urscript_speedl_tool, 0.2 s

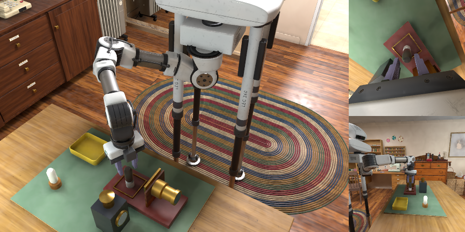R -150 820 664, 0 100 1, 84 0 55, 40. Base. Camera 946, 0 67 74, 100 0 0

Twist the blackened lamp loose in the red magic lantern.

speedl(in_tool([-0.001, -0.001, 0.108, 0.00, 0.00, 0.08]), a=5)
rq_move(163)
set_base([0.000, 0.000, 0.00])
